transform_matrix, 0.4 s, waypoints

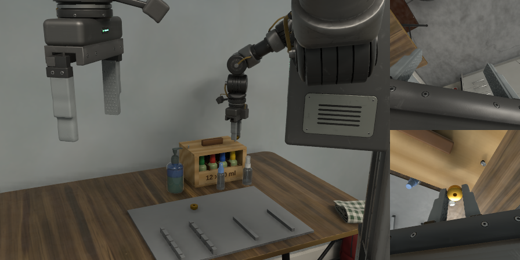R 332 -665 931, 0 1 -100, -28 -96 -1, 25. L 367 445 1301, 0 0 -100, 0 100 0, 110. Base. Camera 124 914 1441, 22 -93 -29, -97 -23 0
right matrix: 0.959 -0.284 -0.002 0.332 -0.284 -0.959 0.006 -0.665 -0.004 -0.005 -1.000 0.931; gripper: 0.025
left matrix: -1.000 0.000 0.000 0.367 0.000 1.000 0.000 0.445 0.000 0.000 -1.000 1.301; gripper: 0.110
base: 0.000 0.000 0.000

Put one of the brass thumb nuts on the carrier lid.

right matrix: 0.990 -0.143 -0.002 0.330 -0.143 -0.990 0.000 -0.726 -0.002 0.000 -1.000 0.929; gripper: 0.017
left matrix: -1.000 0.000 0.000 0.368 0.000 1.000 0.000 0.445 0.000 0.000 -1.000 1.301
